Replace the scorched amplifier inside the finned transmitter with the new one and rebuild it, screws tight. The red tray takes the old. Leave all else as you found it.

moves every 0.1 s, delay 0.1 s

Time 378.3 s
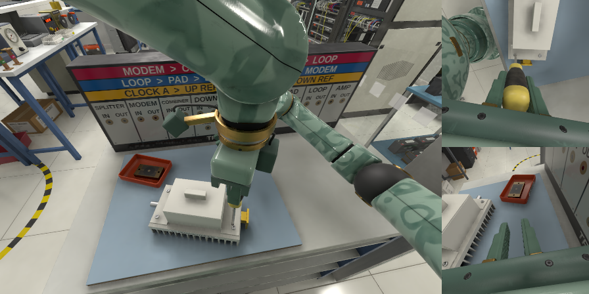C544 R496590351414547481479500598020e580574300 L506566292500600500533500594029e446477269 E493544

L500504499
hold
hold
hold
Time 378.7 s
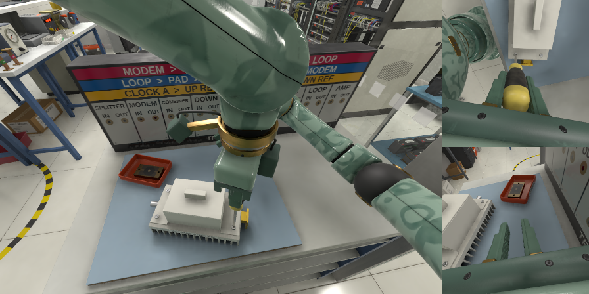C544 R496590351414547481479500598020e580574300 L507568292500600500533500594029e447477270 E493544

L500503500500508500500
L500503500500520500500
L500504500500535500500
L500504500499548500500
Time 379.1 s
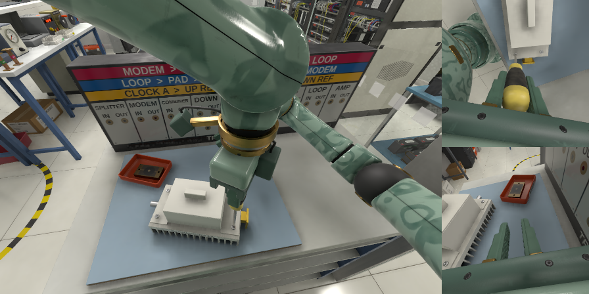C544 R495590351414547481479500598020e580574300 L507568292500600501551500586029e446479272 E493544

L499504500499554499500
L499504500499555499500
L499504499499555499500
L500504499500556499500
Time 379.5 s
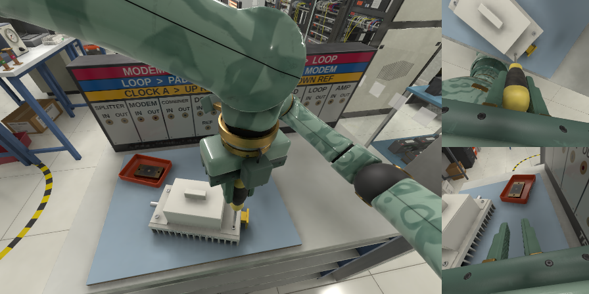C544 R495590351414547481479500598020e580574300 L507568292500600500594500534029e440488280 E493544

L500504500499556499500
L500503500499556499500
L500503499499555499500
L500503499499555499500
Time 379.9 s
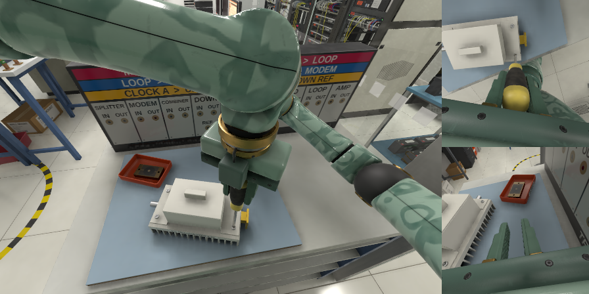C544 R495590351414547481479500598020e580574300 L506568292500600501583501445029e436499288 E493544

L500503499499555499500
L500503499499555499500
L500503499499555499500
L500503499499555499500
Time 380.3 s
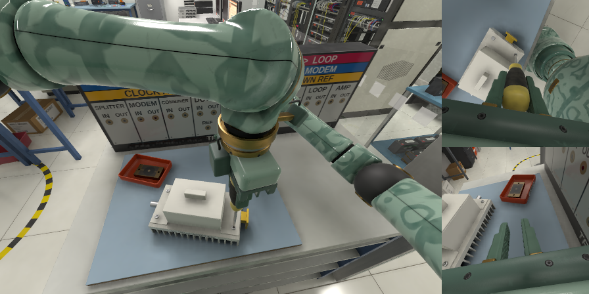C544 R496590351414547481479500598020e580574300 L506568292500600501517501401029e434510293 E493544

L500503499499556499500e502534509
L500503499499555499500
L500502499499556499500
L500502499499555499500e505532505
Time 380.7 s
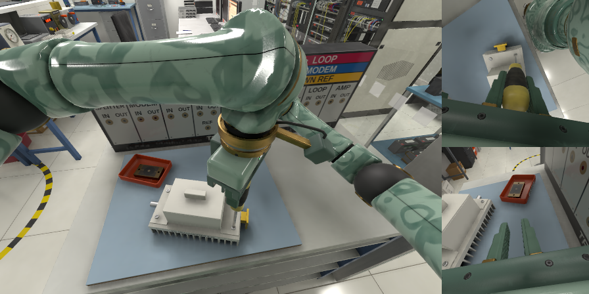C544 R495590351414547481479500598020e580574300 L506568292500600500439500421029e435522296 E493544

L500502499499555499500
L500502499499556499500
L500502498499556499500e502515501
L500502498499555499500e500505500
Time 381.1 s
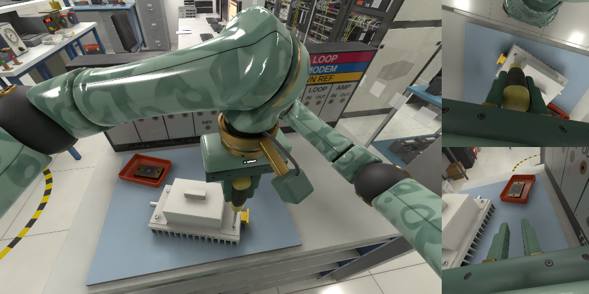C544 R495590350414547481479500598020e580574300 L506568292499600500402500481029e437533298 E493544

L500502499499555500500e499503500
L500502499499556500500e500504500
L500502499499555500500e500504500
L500502499499555500500e500504500
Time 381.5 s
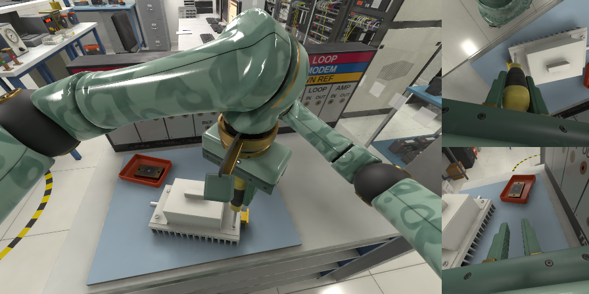C544 R495590351414547481479500598020e580574300 L506568292500600501426499567029e437534298 E493544

L500502499499555500500e499503500
L499503499499556500500e498501500
L499503499500556500500e498501500
L500503499500555500500e501505500
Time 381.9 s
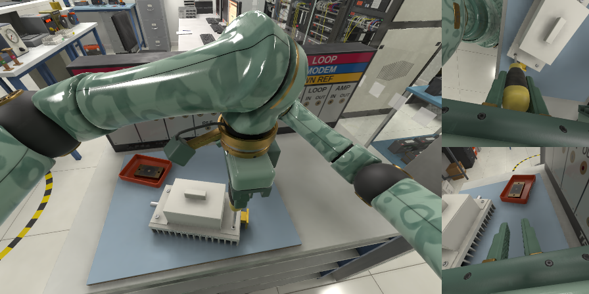C544 R495590351414547481479500598020e580574300 L506568292500600500488500599029e437534298 E493544

L500503500499556500500
L500502500499555500500
L499502499500555500500
L500502499500552499500
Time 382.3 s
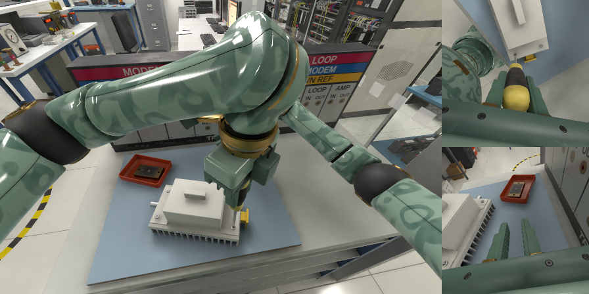C544 R495590351414547481479500598020e580574300 L506569292499600500572500570029e439538298 E493544

L500502500500533499500
L500502500499512499500
hold
hold
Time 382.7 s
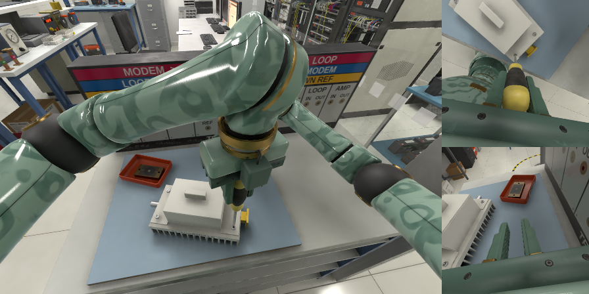C544 R495590351414547481479500598020e580574300 L506569292500600500593500537029e441543298 E493544

L500497499500495500500
L500493499500487500500
L500493499500470500500e497487501
L500497499500454500500
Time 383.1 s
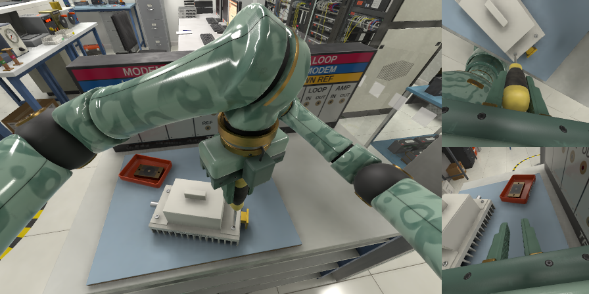C544 R495590351414547481479500598020e580574300 L506567292500600500586500550029e440541298 E493544

L500499500500446500500
L500499500500445500500
L499499500500445500500
L499499500501445500500e493475497
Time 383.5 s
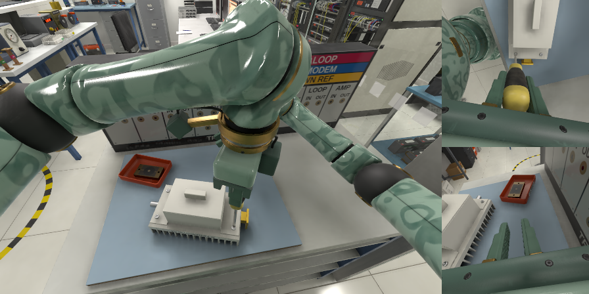C544 R496590351414547481479500598020e580574300 L506567291500600500524500597029e437532298 E493544

L500499500501445500500
L500499500500445500500
L499499500500444500500
L499499500500444500500
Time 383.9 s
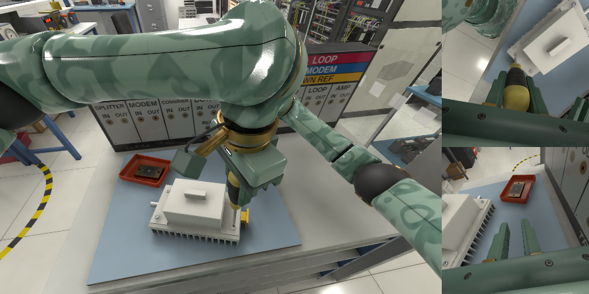C544 R495590351414547481479500598020e580574300 L506566292500600500444500583029e435520296 E493544

L500499499500445500500
L500499500500445500500
L500499500500445501500
L499499500500444501500
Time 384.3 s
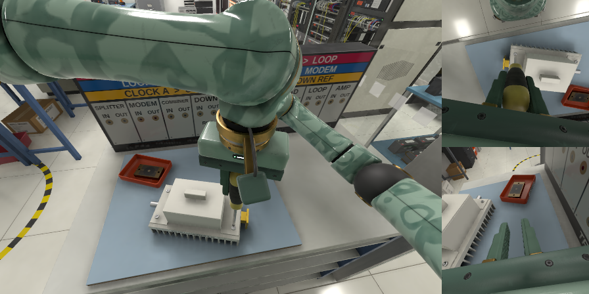C544 R495590351414547481479500598020e580574300 L506566292500600500403500525029e434508292 E493544

L499499499500444500500
L500499499500444500500
L500498500500444501500
L500499500500445501500
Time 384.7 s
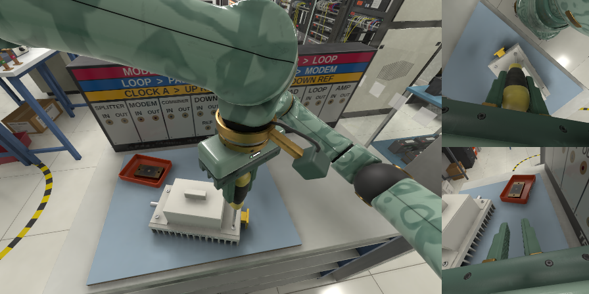C544 R495590351414547481479500598020e580574300 L506566292500600500417500444029e435497286 E493544

L499499500500445500500
L499499500500445500500
L500499500500445501500e507487489
L500499500500444501500e503496496
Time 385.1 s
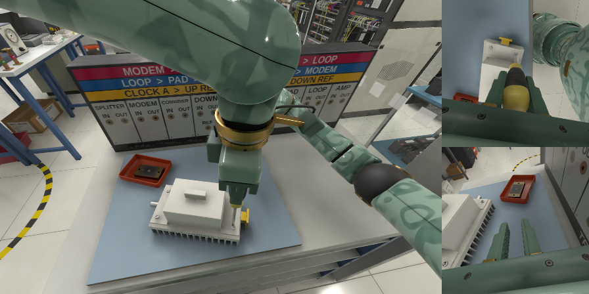C544 R495590351414547481479500598020e580574300 L506566292500600500486500401029e439486279 E493544

L500499500501444500500e499500500
L499499500501444500500e499501501
L499499499500445500500e500500500
L500499500500445500500e500500500
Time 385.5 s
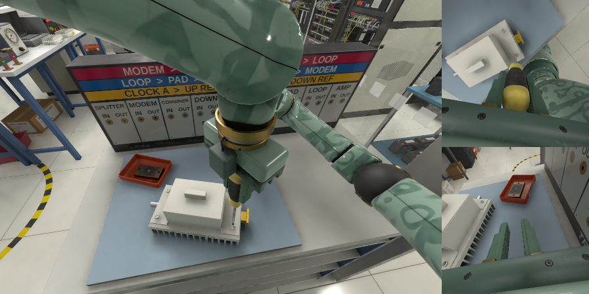C544 R496590351414547481479500598020e580574300 L506566293500600501564500423029e440485278 E493544

L500499500500445500500e500501501
L500499500500445500500e500500500
L500499500500444500500e501499499
L500499499500448500500e500500500
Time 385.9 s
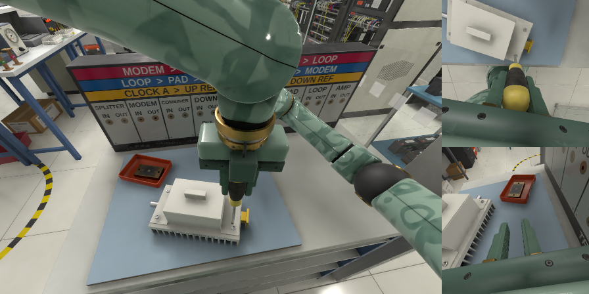C544 R496590351414547481479500598020e580574300 L506566293500600500600500506029e440485278 E493544

L500500499500467500500e499502502
hold
hold
L500499500500500500500
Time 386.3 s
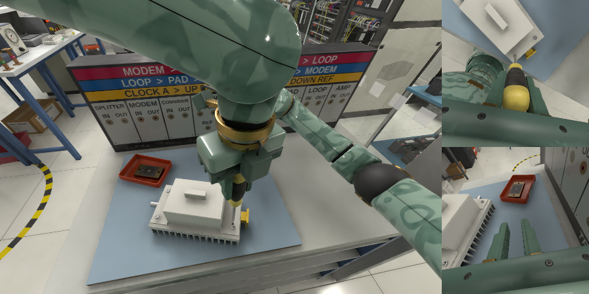C544 R495590351414547481479500598020e580574300 L506566293500600500590500544029e440486278 E493544

L500499499
L501500497
L502501495
L501503497
L500504499
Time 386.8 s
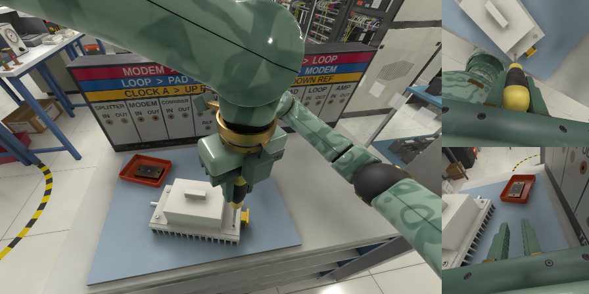C544 R495590351414547481479500598020e580574300 L506567292500600500590500544029e440485278 E493544

L500504499500502500500
L500504499500504500500
L500502499500509500500
L500501499500517500500
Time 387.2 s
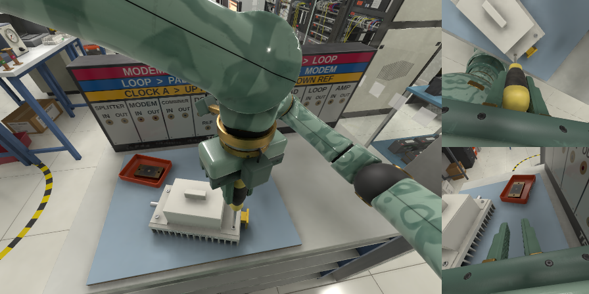C544 R495590351414547481479500598020e580574300 L506568292500600500591500542029e440486279 E493544

L500502499500533500500
L499502500500547500500
L499502500499554500500
L499502500499556500500
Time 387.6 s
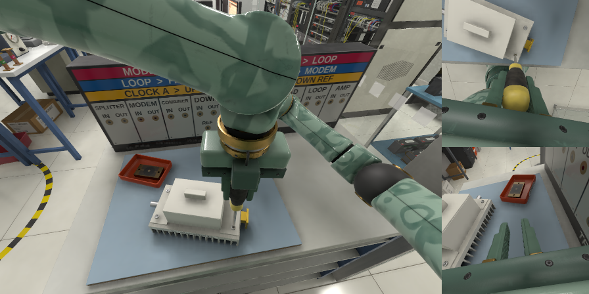C544 R495590351414547481479500598020e580574300 L506568292500600501600500498029e438492284 E493544

L499502500499555500500
L499502500500555500500
L499501499500556500500
L499501499500557500500
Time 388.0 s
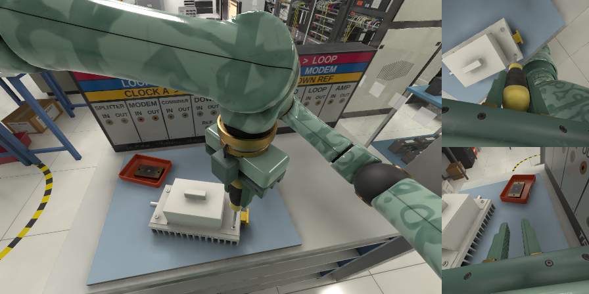C544 R495590351414547481479500598020e580574300 L506568292500600500558500419029e435504290 E493544

L500501500499556500500
L500501500499556500500e501531510
L500501499500555500500
L500501499500555499500
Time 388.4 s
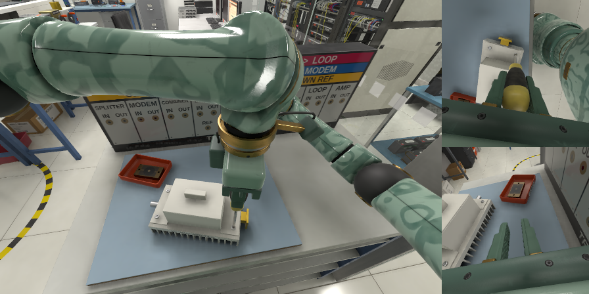C544 R495590351414547481479500598020e580574300 L506568292499600500478500402029e434516295 E493544

L500501499499555499500e503530506
L500501499499555500500
L500501499499555500500e505530504
L499501499499555499500
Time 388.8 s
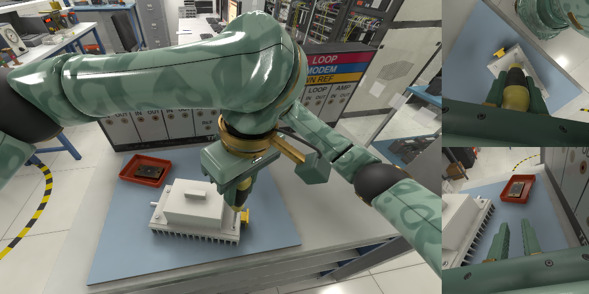C544 R495590351414547481479500598020e580574300 L506568292499600500419500441029e436527297 E493544

L499501499499555499500e503517501
L500501499499555500500e501507500
L500501499500555500500e501502500
L500501499500555500500e500501500
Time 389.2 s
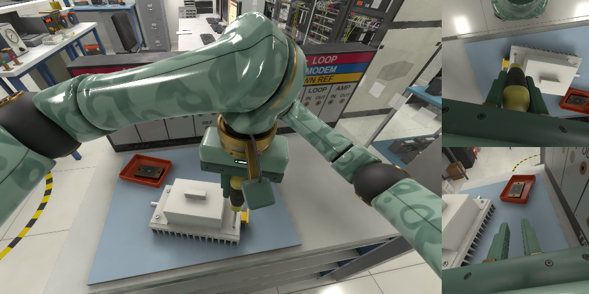C544 R496590351414547481479500598020e580574300 L506569292500600500405500530029e437535298 E493544

L499501499499555500500e499499500
L499501499499555500500e499498500
L499501499500555500500e500499500
L500501499500555501500e501500500
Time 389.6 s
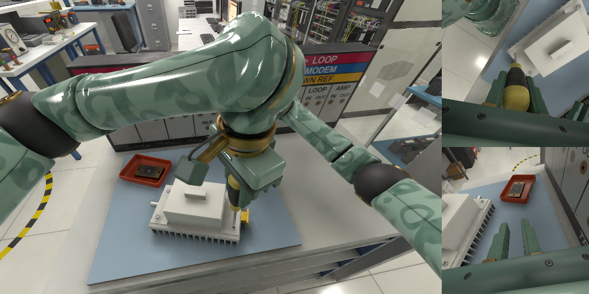C544 R495590351414547481479500598020e580574300 L506569292501600500458500591029e437535298 E493544

L500501499500555501500e501500500
L499501500500554501500
L499501500500554500500
L499501500500555500500
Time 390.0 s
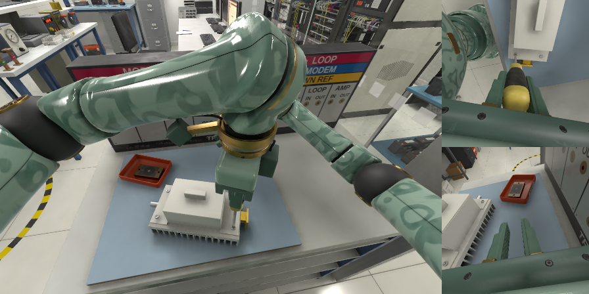C544 R495590351414547481479500598020e580574300 L506569292500600500538500593029e438536298 E493544

L500501499500555500500
L500501499500552500500
L500501500500532499500
L500501500500511499500
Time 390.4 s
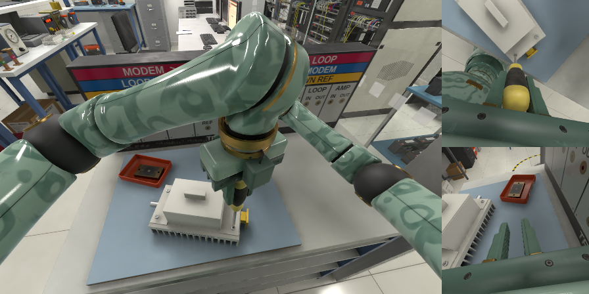C544 R495590351414547481479500598020e580574300 L506569292499600500589501546029e441543298 E493544

hold
L500501499500500500500
hold
L500500499500498500500
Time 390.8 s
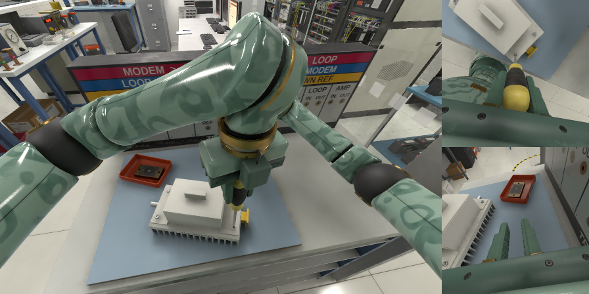C544 R495590351414547481479500598020e580574300 L506569292500600500593500536029e441544298 E493544

L500497499500494500500
L500493499500487500500
L500493499500470500500
L500496499500453500500
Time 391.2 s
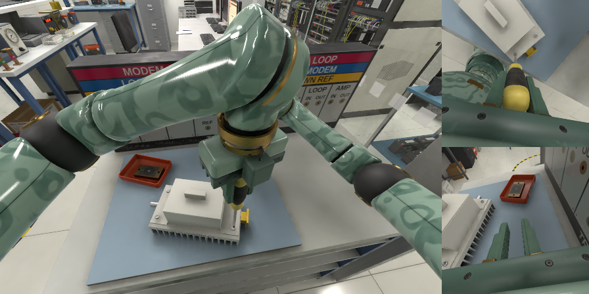C544 R495590351414547481479500598020e580574300 L506567292500600500587500550029e441542298 E493544

L500499500500446500500
L499499500500445500500
L499499500500445500500
L500499500501445500500
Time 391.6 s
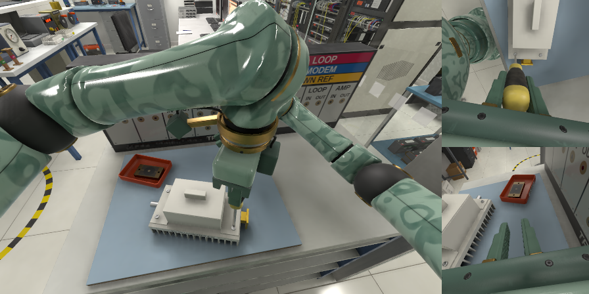C544 R495590351414547481479500598020e580574300 L506567292500600500534500594029e437532298 E493544

L500499500501445500500e495474496
L500499500500444500500
L499499500500444500500
L499499500500445501500
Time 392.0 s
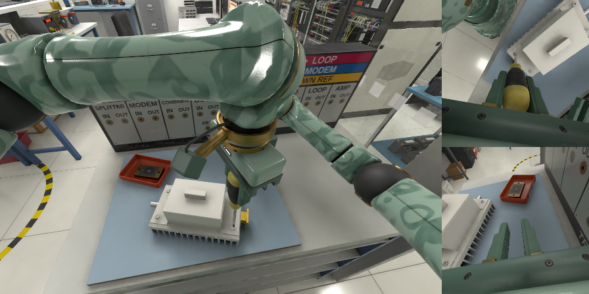C544 R495590351414547481479500598020e580574300 L506567292500600500444500583029e435521296 E493544

L500499499500444501500
L500499499500444500500
L500499500501445500500
L499499500501445500500
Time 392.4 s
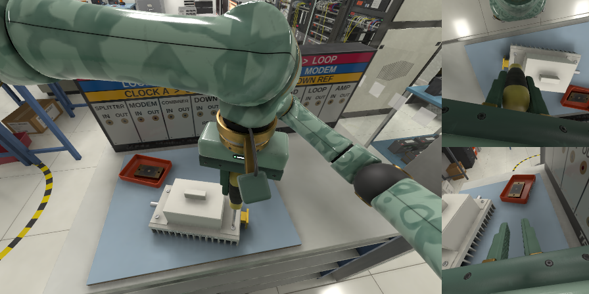C544 R495590351414547481479500598020e580574300 L506567292500600500401500513029e434509292 E493544

L499499500500445501500
L500499500500445501500
L500499500500444500500
L500498499500444500500
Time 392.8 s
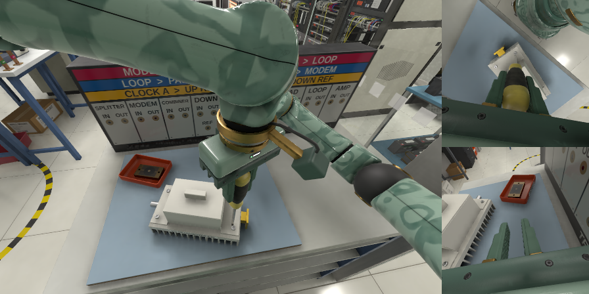C544 R495590351414547481479500598020e580574300 L506567293499600500423500436029e436497287 E493544

L499498500500445500500
L499499500501445501500
L500500500500445501500e507487489
L500499500500445500500e502497497
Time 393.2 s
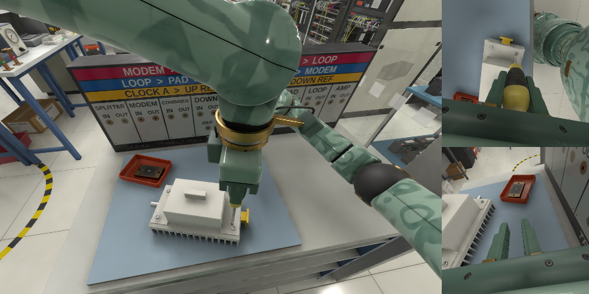C544 R495590351414547481479500598020e580574300 L506567293499600500497500400029e439487279 E493544

L500499500500445500500e500500499
L499499500500445500500e499501500
L500499499500444501500e500500500
L500499499500444501500e501499500
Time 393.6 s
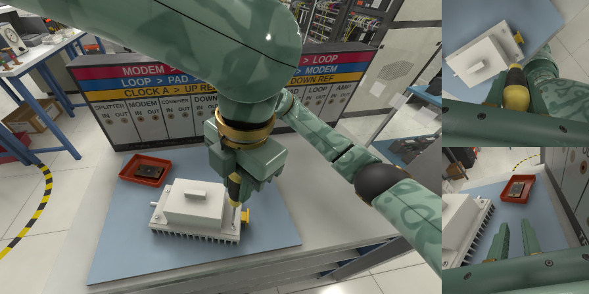C544 R495590350414547481479500598020e580574300 L506566293500600500571500430029e440485278 E493544

L500499500501444500500e500500500
L499500500501444500500e499501501
L499499500500444500500e500500500
L500499500500449500500e499501501
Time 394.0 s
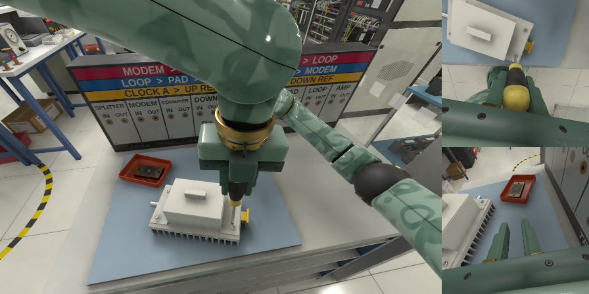C544 R496590351414547481479500598020e580574300 L506566293500600500600500507029e440485278 E493544

L500499500500468500500e499502502
L500499500500488500500
L500499499
hold
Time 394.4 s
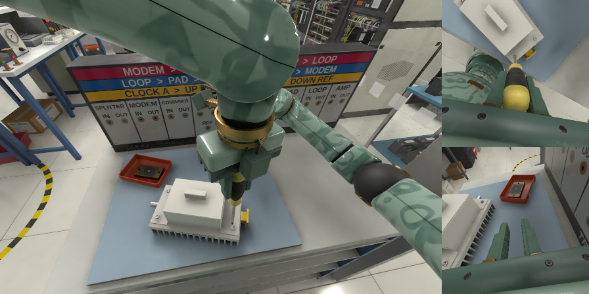C544 R495590351414547481479500598020e580574300 L506566293500600500589500545029e440486278 E493544

hold
hold
L501501497
L502502495
L502503496
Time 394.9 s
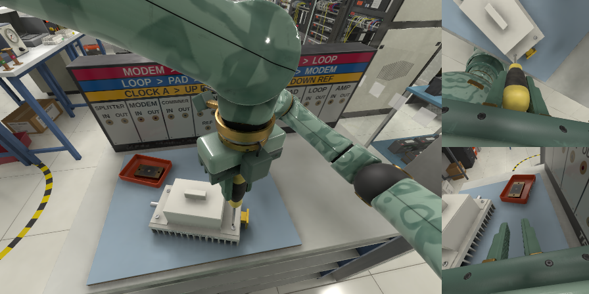C544 R495590351414547481479500598020e580574300 L506567292500600500590500545029e440486278 E493544

L501504499
L500504500500502500500
L500504499500504500500
L500502499500509500500
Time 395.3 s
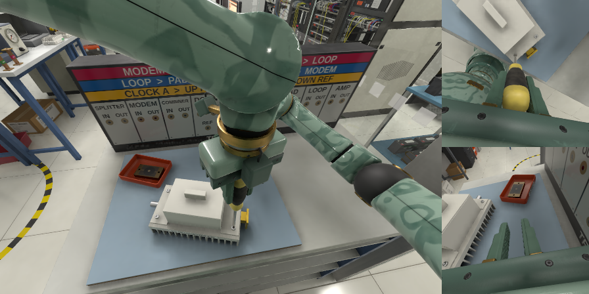C544 R495590351414547481479500598020e580574300 L506569292500600500590500543029e441486279 E493544

L500502499500517500500
L500502499500532500500
L499502500500547500500
L499502500499554499500
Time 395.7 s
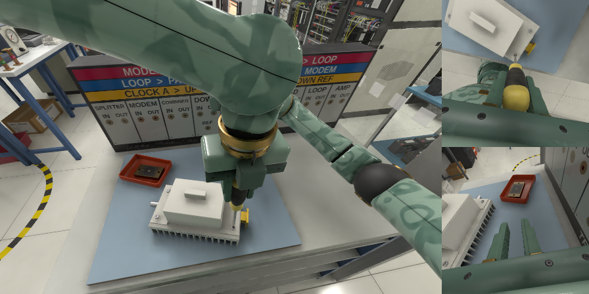C544 R495590351414547481479500598020e580574300 L507569292499600501600501508029e439490282 E493544

L499502500499556500500
L499502499500557500500
L499502500500556500500
L499502500499555500500
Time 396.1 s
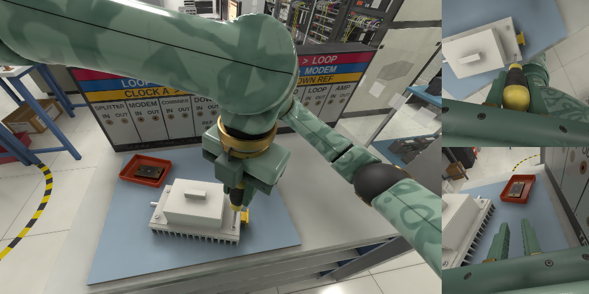C544 R495590351414547481479500598020e580574300 L506569292500600501573500432029e435501289 E493544

L499502500499556500500e496532513
L499502499500556500500
L499502499500556500500
L499502500500556500500e502529508
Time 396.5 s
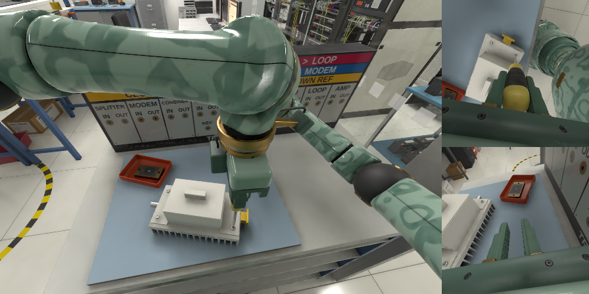C544 R495590351414547481479500598020e580574300 L506569292500600500499500400029e434514294 E493544

L499502500500555500500
L500502500500556500500e504530506
L500502499500556500500
L500502499500556499500e505531504
